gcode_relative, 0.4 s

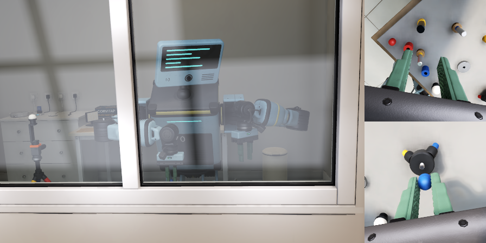R 469 -31 106, -1 0 -100, 0 -100 0, 18. L 432 286 192, 1 1 -100, 64 -77 0, 37. Base. Camera 2051 221 643, -98 -12 -17, -11 99 -4

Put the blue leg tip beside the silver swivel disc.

T1 G91 G1 X37.2 Y74.8 Z-34.8 A-0.2 B0.4 C0.0 S0.1
